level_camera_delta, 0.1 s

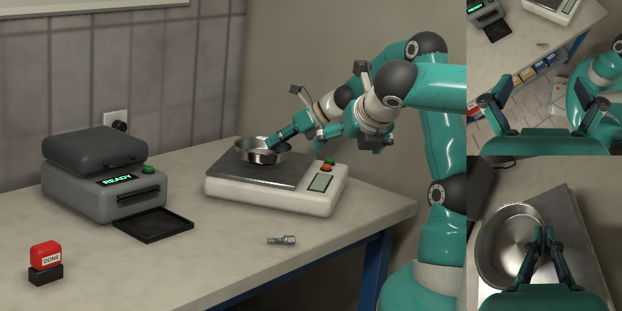R 150 636 1961, -77 62 15, 42 33 85, 6. L 229 421 1296, -16 68 72, 98 4 18, 96. Camera 1621, 2 33 94, 100 -7 0

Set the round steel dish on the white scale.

R501504499500500501530 L500500500
